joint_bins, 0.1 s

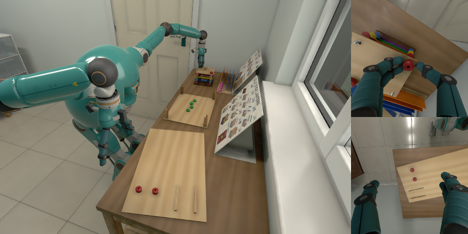R joints 116 122 -68 111 113 -104 -70, 365 -471 251, 0 0 -100, 0 100 0, 126, tips 0 -75 146, 12 74 147, -12 74 147. L joints 29 117 -30 61 -53 77 84, 390 707 123, 1 0 -100, -43 90 0, 28, tips 0 23 145, 12 -22 146, -12 -21 146. Torso joints 346. Base. Camera 668 -838 666, -24 78 -57, 95 31 3

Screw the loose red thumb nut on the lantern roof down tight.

128 128 128 128 128 128 128 255 128 128 128 128 128 128 128 128 128 123 130 131 129 130 126 171 56 128 128 128 128 128 128 128 128 128 128 128 128 128
